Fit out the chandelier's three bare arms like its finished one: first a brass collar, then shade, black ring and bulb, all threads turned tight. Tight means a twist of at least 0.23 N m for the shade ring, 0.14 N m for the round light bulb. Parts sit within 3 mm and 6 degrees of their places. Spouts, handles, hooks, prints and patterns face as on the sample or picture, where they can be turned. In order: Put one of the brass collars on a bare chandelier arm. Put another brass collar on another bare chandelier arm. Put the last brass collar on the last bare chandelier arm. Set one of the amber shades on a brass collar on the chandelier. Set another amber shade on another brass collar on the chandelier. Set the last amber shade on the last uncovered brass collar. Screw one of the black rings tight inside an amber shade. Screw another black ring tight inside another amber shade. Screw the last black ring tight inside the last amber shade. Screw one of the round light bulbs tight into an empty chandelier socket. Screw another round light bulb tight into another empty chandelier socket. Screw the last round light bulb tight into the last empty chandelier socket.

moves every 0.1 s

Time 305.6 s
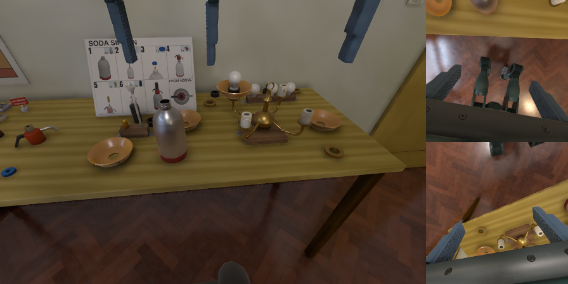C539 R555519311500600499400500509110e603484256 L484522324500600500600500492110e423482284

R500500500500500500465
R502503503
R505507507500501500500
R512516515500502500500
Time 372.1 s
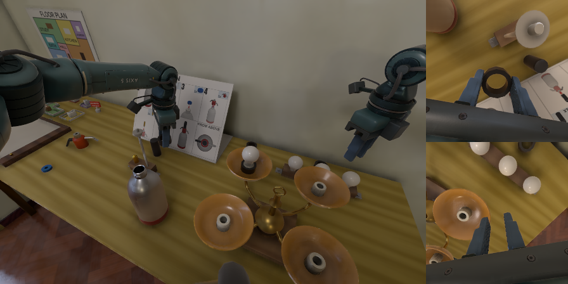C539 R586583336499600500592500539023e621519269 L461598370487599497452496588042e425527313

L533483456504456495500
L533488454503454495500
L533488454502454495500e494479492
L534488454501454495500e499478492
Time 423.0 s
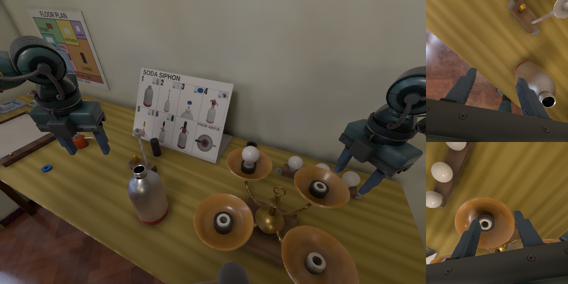C539 R580587319499600501540501409054e627524261 L426577338493599510599506511065e378527278

R527488485499481499500 L492493534505491501500
R517493491500488499500 L495496521503494501500
R507497496500494499500 L497498510502497501500
R502499499
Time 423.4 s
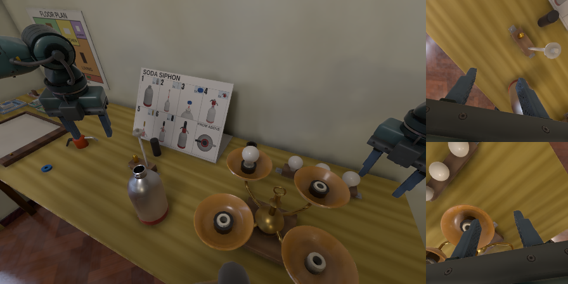C539 R588583315500600501558501418054e631526252 L423575348490599514597507521065e381525282

R500500500
L500500500
B500500499
B500500493
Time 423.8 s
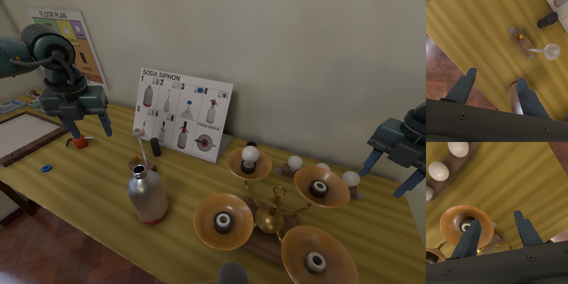C539 R588583315500600500558500419054e631526253 L423575348490598515597507521065e381525282

B500500483
B500500470
B500500458
B500500447
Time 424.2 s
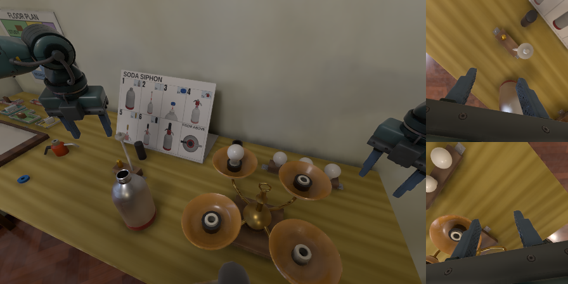C539 R588583315500600500558500419054e630526255 L423575348490598515597507521065e380525280

B500500438
B500500431
B500500426
B500500422
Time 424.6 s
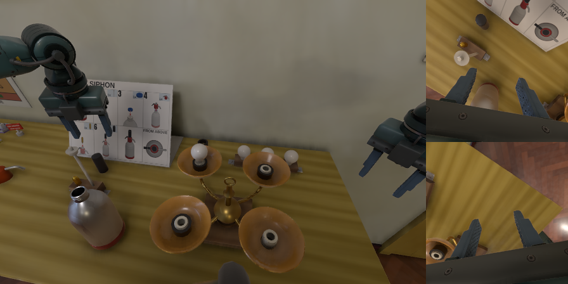C539 R588583315500600500558500418054e630526256 L423575348490598514597507521065e380525279

B500500421
B500500422
B500500425
B500500430
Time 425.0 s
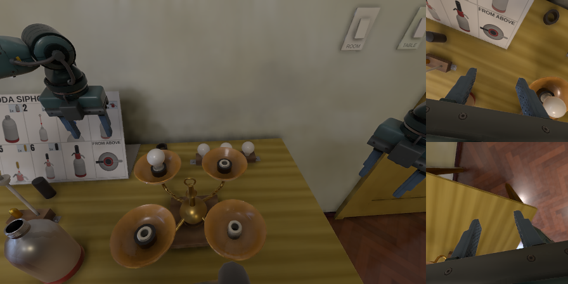C539 R588583315500600500558500419054e630526256 L423575348490598514597507521065e380525279

B500500438
B500500447
B500500458
B500500469
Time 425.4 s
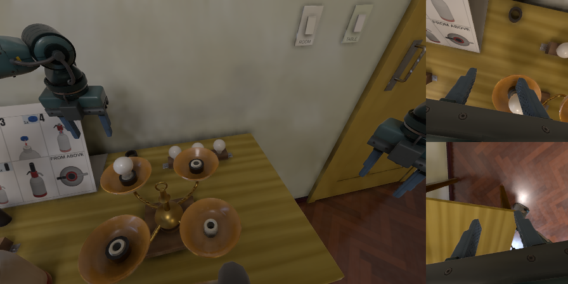C539 R588583315500600500558500419054e630526254 L423575348490598514597507521065e381525281

B500500481
hold
hold
hold
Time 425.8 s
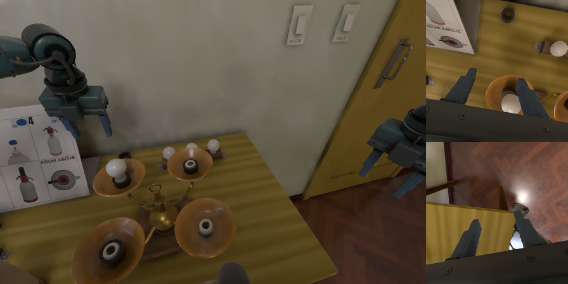C539 R588583315500600500558500419054e631526253 L423575348490598514597507521065e381525282

hold
hold
L499505504501499500500
L497511510501497500500
L494521519502494501500
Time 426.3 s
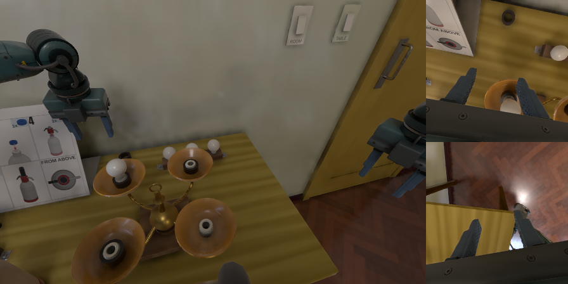C539 R588583315500600500558500419054e631526253 L423578351490598515597507524065e382526283

L492530528504492501500
L491537534505490501500
L490540537506489501500
L489542538507489501500
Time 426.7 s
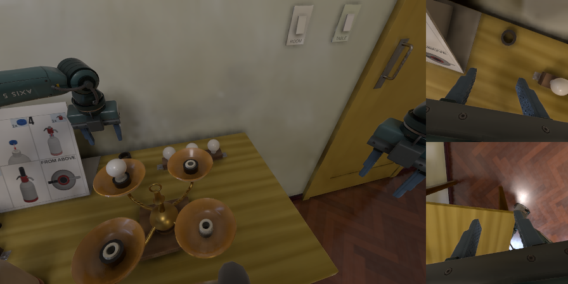C539 R588583315500600500558500419054e631526253 L418593366485597520592506539065e386530290

L489543538507489501500
L490543537507490500500
L491544535506491500500e522518520
L492543529506492500500
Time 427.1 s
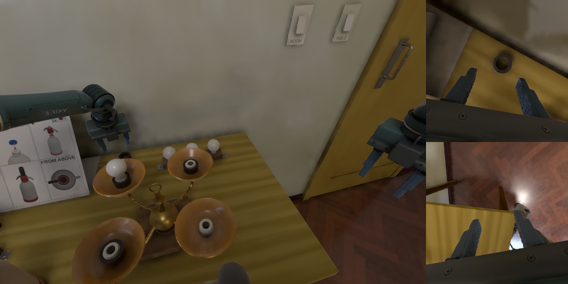C539 R588583315500600500558500419054e631526253 L414612381482595526585502552065e395538299

L494539523505493500500
L496530514
L498520506
L499509501501500500500
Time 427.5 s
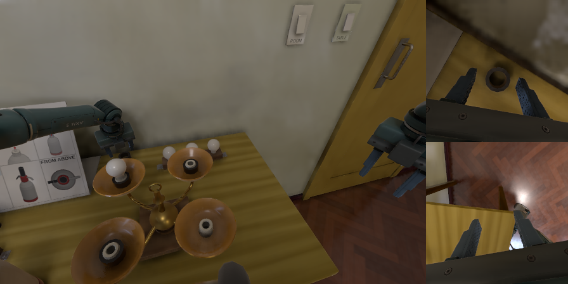C539 R588583315500600500558500418054e631526253 L413622386481594528583500556065e401545303

L500503500
hold
hold
L502506501
L503512502
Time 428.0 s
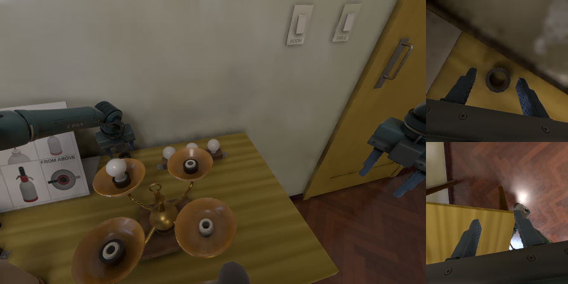C539 R588583315500600500558500419054e631526253 L413624386480594528583500556065e401546304

L502516502
L501515501500499500475
L500510500
hold
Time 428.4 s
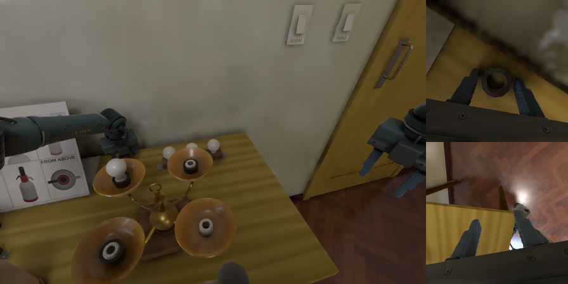C539 R588583315500600500558500419054e631526253 L414630386480594528582500557056e404549305

L500500500
hold
hold
L500500500500500500496
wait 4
L500491500500500500504
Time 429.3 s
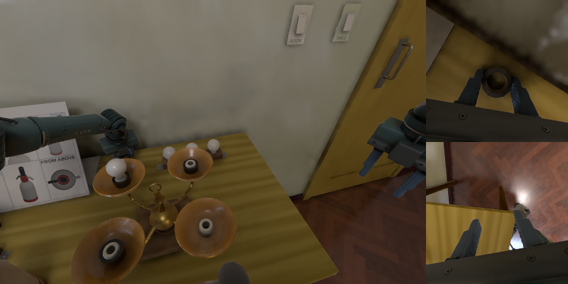C539 R588583315500600500558500419054e631526253 L414630386480594528582500557043e404549305

L501480500
L504464497500497499500
L509452492500492497500
L517447483499484494500
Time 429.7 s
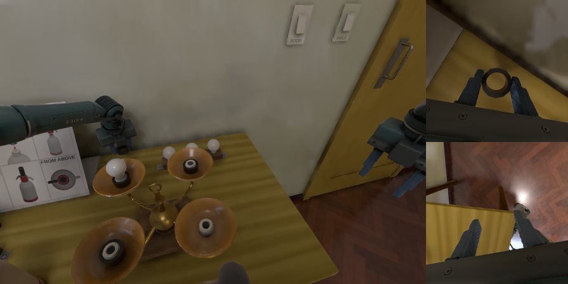C539 R588583315500600500558500419054e631526253 L416616385481594527579499561043e400542303

L525450474499476491500
L533457466498469489500
L538464461498464488500e494479493
L542471457497460488500
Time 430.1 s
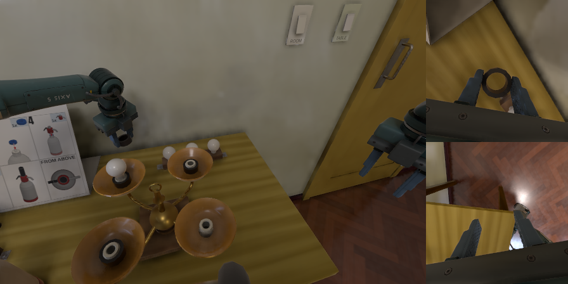C539 R588583315500600500558500418054e631526253 L428598372485597519547490588043e396532299

L544475455496458489500
L544477454495457490500
L545478454494456491500
L546478453493456493500e508486503
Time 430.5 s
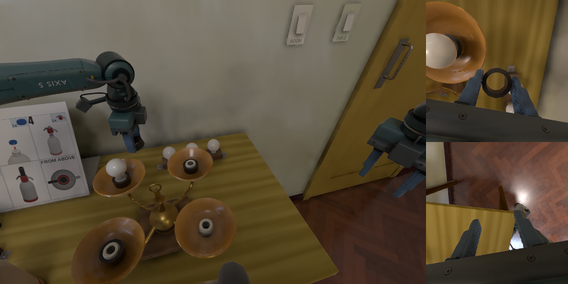C539 R588583315500600500558500419054e631526253 L447587352492600506486493599043e396528298

L546479453492456494500e510485504
L546478454492456496500e512485505
L545478454491456497500e515485506
L545478453490456498500e517484506
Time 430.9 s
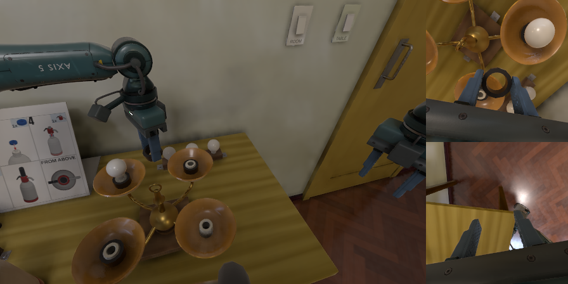C539 R588583315500600500558500419054e631526253 L465578333499600492430505571043e401521300

L546478453489456500500e518483506
L547480453489457502500e523482507
L547486453488457503500e524482506
L545499454487457504500e524487507
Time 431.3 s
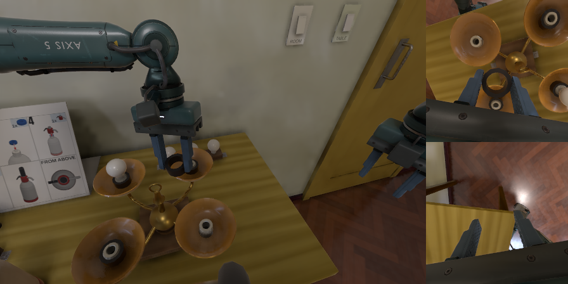C539 R588583315500600500558500419054e630526253 L484570313506597479402509515043e409513303

L542514457487460505500e525493509
L532532467490470504500e522503511
L521544478493481503500e517512512
L510540489496490501500
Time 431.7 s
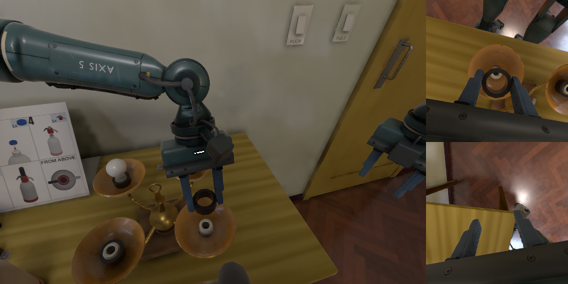C539 R588583315500600500558500419054e630526253 L497581299511594469405501470043e418514307

L504527496
L501513500
L500505500
hold
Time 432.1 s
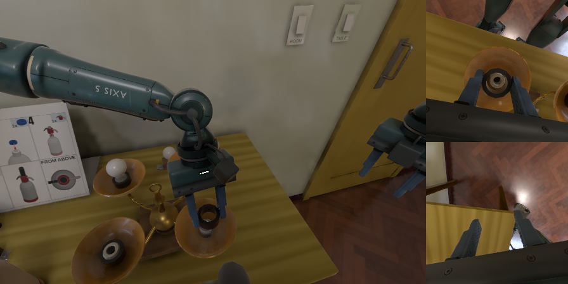C539 R588583315500600500558500419054e631526253 L498589298512594468406501467043e420517309

hold
L499502501500495500508
L498504502500489500500
L497508502500485500500
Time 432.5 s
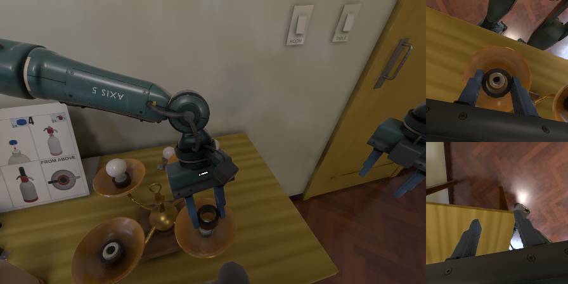C539 R588583315500600500558500419054e631526253 L498590299515594469409501460043e418517308

L497511502500484500500
L497512501500487500500
L498512501500493500500
L500512500500497500500
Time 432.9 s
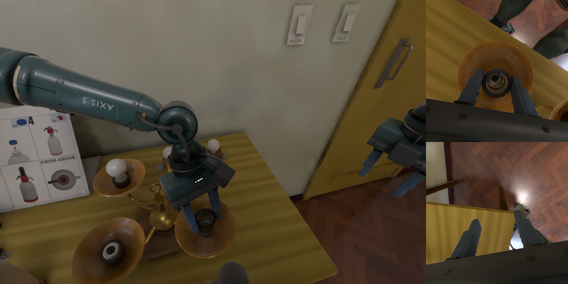C539 R588583315500600500558500419054e631526253 L497595299520594472417501444044e416518307

L500511500
L500511500
L500511500
L500507500
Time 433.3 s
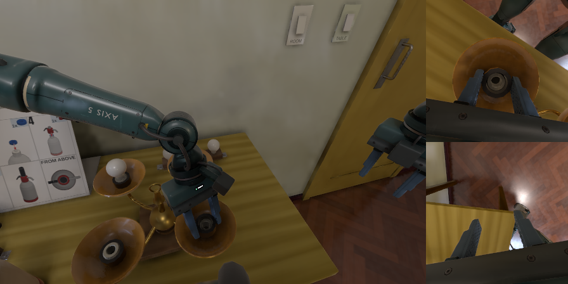C539 R588583315500600500558500418054e631526253 L497599299520594472418501443044e416520308

hold
hold
L499500500500510500500
L499500500500520500500
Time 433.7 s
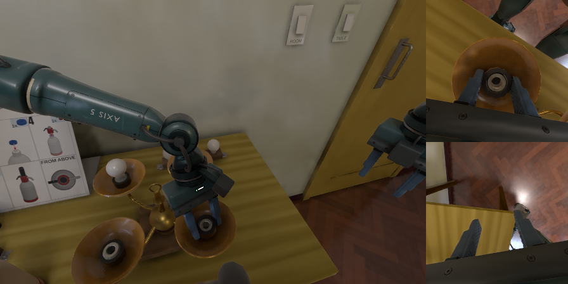C539 R588583315500600500558500419054e631526253 L497600299519594471415501447043e417521309

L499501500500524500500
L499500500500522500500
L500500500500514500500
hold
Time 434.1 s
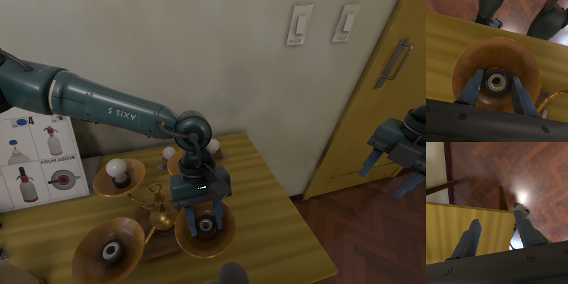C539 R588583315500600500558500419054e630526253 L497600299509594467403501474043e421523311

hold
L500500501500500500510
L500500501500500500509
hold
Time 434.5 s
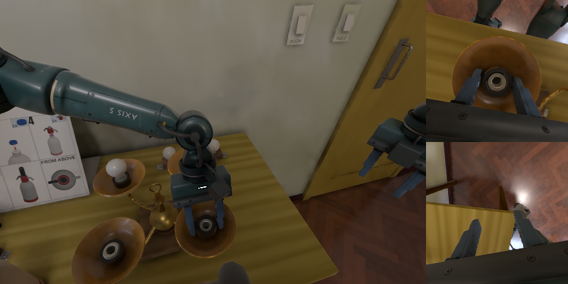C539 R588583315500600500558500419054e631526253 L497600299509594467403501475052e421523311

hold
L500500500501497501500
L500500500505485506500
L500500500510473511500e514472495
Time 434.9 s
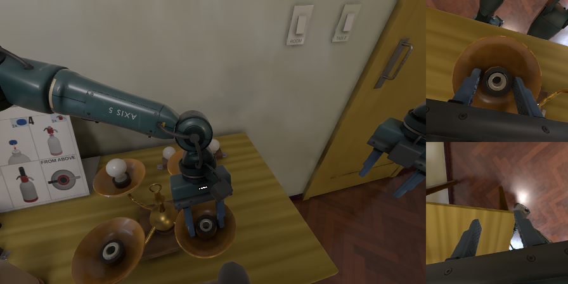C539 R588583315500600500558500419054e631526253 L497600299509595470406498466052e422521311

L501500501512466512500
L501499501513464511500
L500499501514463509500
L500499501513466507488
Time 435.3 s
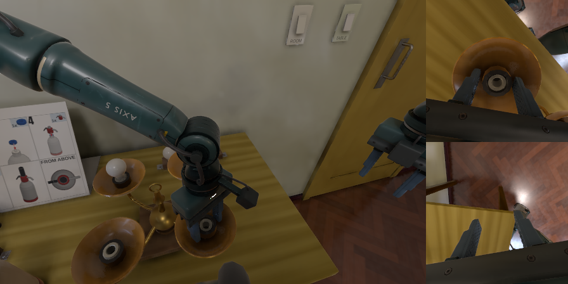C539 R588583315500600500558500419054e631526253 L497600300502600492435496424052e431507307

L500499501508478504500
hold
hold
L500500500501504500500
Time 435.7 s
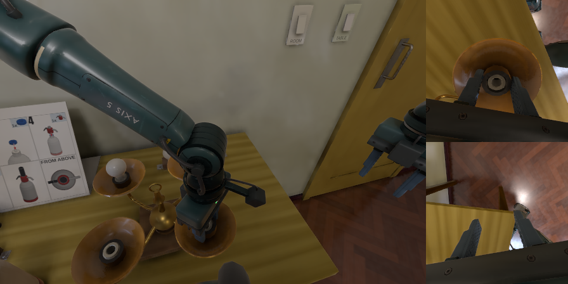C539 R588583315500600500558500419054e631526253 L497600300500600499451499413044e435502305

L500500500501524500496
L500500500500546500500e494509505
L500500501500557499500
L500500501500560499500
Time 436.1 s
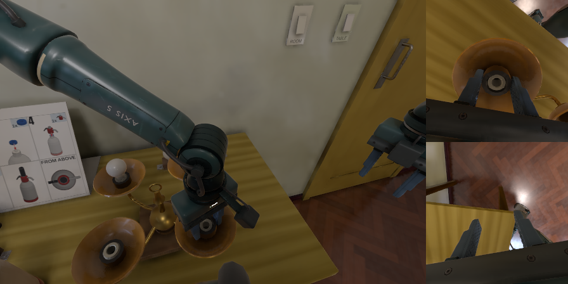C539 R588583315500600500558500419054e631526253 L496600300499600500413499451043e434506307

L501500501500560499500
L501500501500560499500e495510504
L502500502500560499500
L502500502500560499500
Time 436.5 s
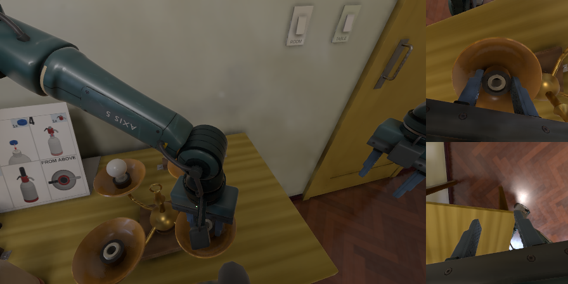C539 R588583315500600500558500419054e631526253 L496600300499600500403499526043e431510309

L502500501500560499500
L503500501500560499500
L503500501499560499500e497508502
L504500501499560499500
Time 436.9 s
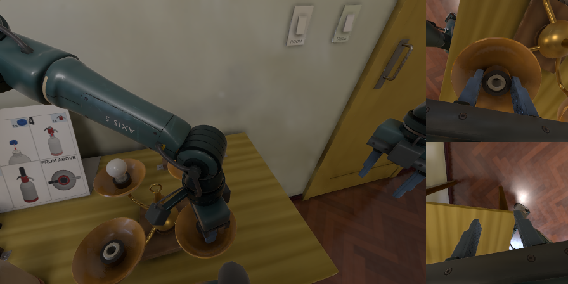C539 R588583315500600500558500419054e631526253 L496600300499600500458499591043e429515310

L504500500499560499500
L504500500499560499500
L504500499499560499500e498507502
L504500498499560499500e499506502
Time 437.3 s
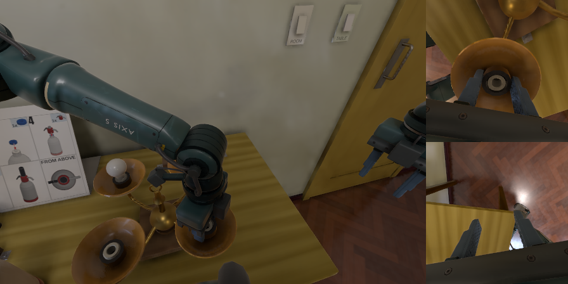C539 R588583315500600500558500418054e631526253 L496600300499600501552500586043e428518311

L504500498499560499500e499507502
L503500498498560500500e499508502
L503500497499561500500
L502500497499561500500
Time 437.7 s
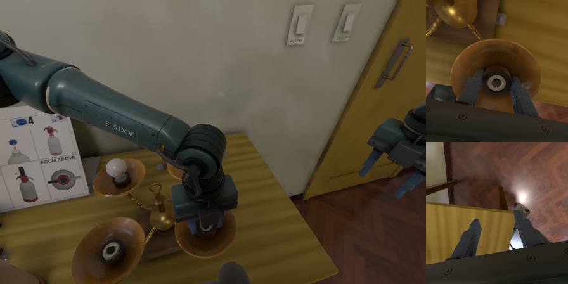C539 R588583315500600500558500419054e631526253 L496600301500600501599500515043e426521312

L502500497499560500500
L502500497499560501500e501504502
L501500497499560501500
L501500497499560501500
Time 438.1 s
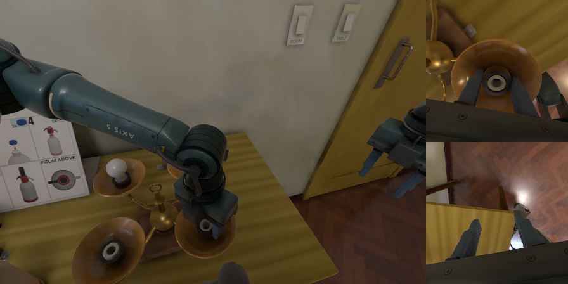C539 R588583315500600500558500419054e631526253 L497600301500600500575500434043e426524312

L500500498500560501500e501504501
L500500498500556501500
L500500498500536501500
L499500499500514500500
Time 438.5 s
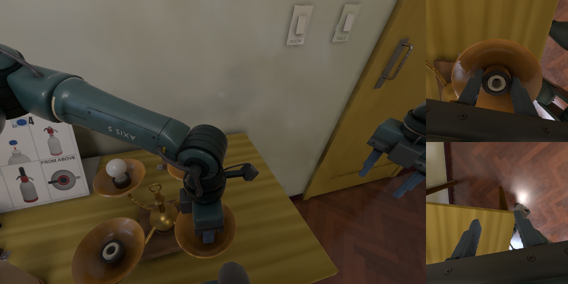C539 R588583315500600500558500419054e631526253 L497601300500600500511500401043e425525313

hold
hold
L499500499500500501510
L499500499500500501509
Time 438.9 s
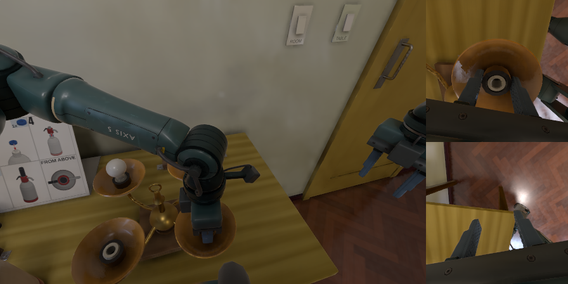C539 R588583315500600500558500419054e631526253 L497601300500600500508500400046e425526313

hold
hold
L500500500500496500500
L500500500500475500500
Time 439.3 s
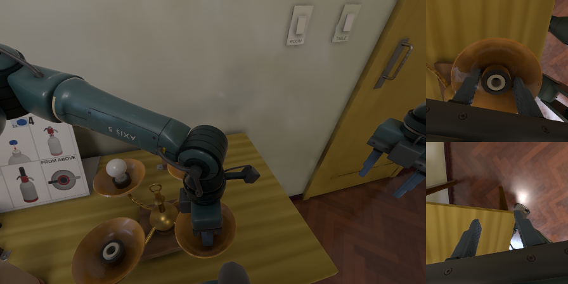C539 R588583315500600500558500419054e631526253 L497601300499600500510500401052e426525313

L500500500500452500500e501494499
L500500500500441500500
L501500500500440500500
L500500500500439500500e502495499
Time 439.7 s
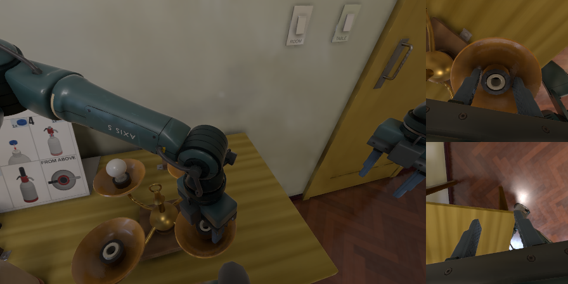C539 R588583315500600500558500419054e631526253 L497601300499600500569500428052e426524313

L500500500500439500500
L500500500500439500500e503492498
L500500500500439500500
L500500500500439500500
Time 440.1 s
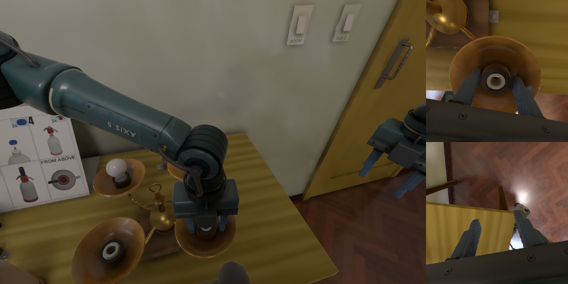C539 R588583315500600500558500419054e631526253 L497600300500600500600500508052e427521312

L500500500500439500500
L500500500500439500500e503492498
L500500500500439500500
L500500500500439500500
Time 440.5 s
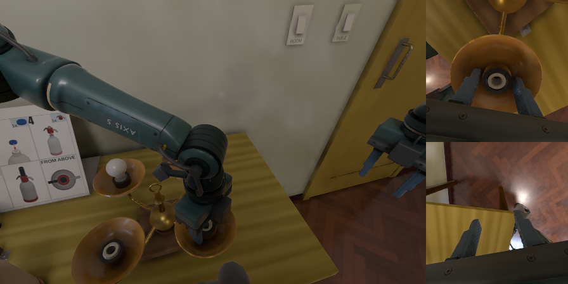C539 R588583315500600500558500419054e630526253 L497600300500600500547500588052e428518311

L500500500500439500500e503492498
L500500500500439500500
L500499500500439500500
L500500500500438500500e504490497
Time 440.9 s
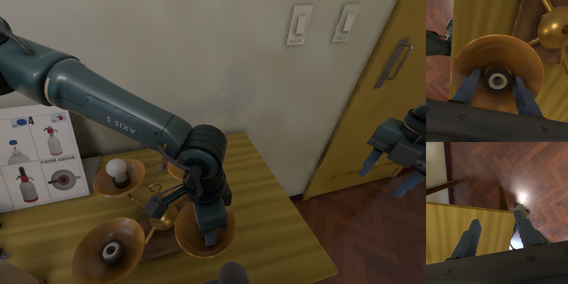C539 R588583315500600500558500419054e630526253 L497600300500600500461500592052e429515310

L500500500500438500500
L501500500500439500500
L500500500500440500500
L500500500500439501500e507488496
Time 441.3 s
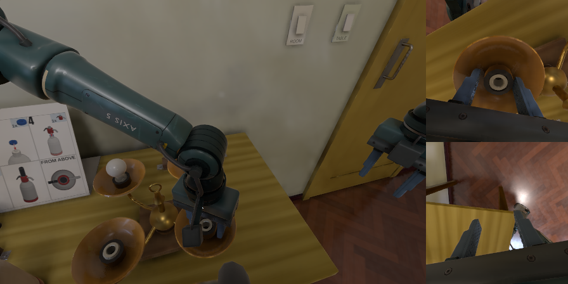C539 R588583315500600500558500419054e631526253 L497600300500600500404500528052e431511309

L500500500500439501500
L500499500500439500500
L500500500500439500500e506487495
L500500500500439500500
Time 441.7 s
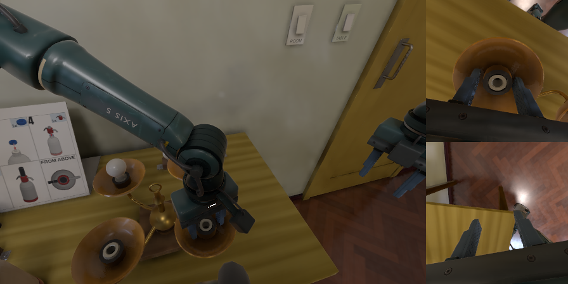C539 R588583315500600500558500419054e631526253 L497600300500600500418500443052e434506307

L500500500500443500488
L500500500500464500500
L500500500500486500500
hold
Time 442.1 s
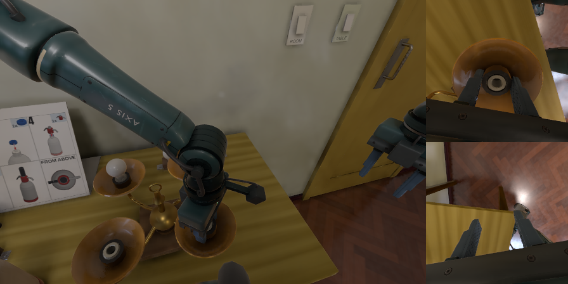C539 R588583315500600500558500419054e631526253 L497600300500600500460500408044e436503306

L500500500500504500500
L500500500500525500496
L500500500500547500500
L500500500500558500500e493511505
